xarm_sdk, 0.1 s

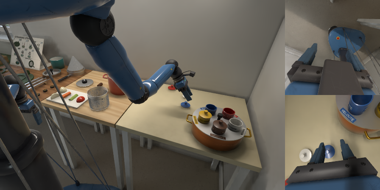R 469 -620 97, -16 -56 -82, -96 27 0, 48. L 231 248 63, 0 0 -100, 0 -100 0, 94. Base. Camera -376 -369 627, 85 4 -53, 5 -100 1
right.set_servo_cartesian([468.8, -619.7, 97.2, 179.7, -35.3, -105.5])
right.set_gripper_position(434)
left.set_servo_cartesian([231.2, 247.7, 62.7, -179.9, 0.1, -0.1])
left.set_gripper_position(850)
base.move(0.0, 0.0, 0.0)

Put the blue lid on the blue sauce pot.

right.set_servo_cartesian([497.3, -615.0, 76.9, 180.2, -35.1, -105.6])
left.set_servo_cartesian([231.0, 247.7, 62.7, -179.9, 0.1, -0.1])
base.move(0.0, -0.1, 0.0)
